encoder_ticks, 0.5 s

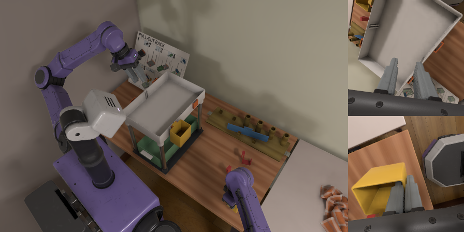R joints 86 75 85 129 -65 -101 -3, 391 -265 102, 0 0 -100, -100 2 0, 6. L joints 144 72 77 111 84 122 -146, 402 264 435, 21 -30 -93, -44 82 -37, 30. Torso joints 703. Base. Camera -29 -449 1186, 41 49 -77, 72 -69 -5
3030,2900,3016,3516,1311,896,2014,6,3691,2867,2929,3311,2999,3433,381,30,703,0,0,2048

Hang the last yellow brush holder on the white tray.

3108,2706,3068,3434,1465,783,2146,0,3691,2869,2929,3313,2999,3432,382,30,703,0,0,2048
